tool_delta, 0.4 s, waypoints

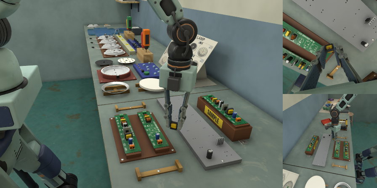R 107 377 563, 1 100 -1, 91 -1 -41, 24. Base. Camera 467, 0 45 90, 100 0 0

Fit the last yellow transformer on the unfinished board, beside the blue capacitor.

R498451508501500429492 B500500500
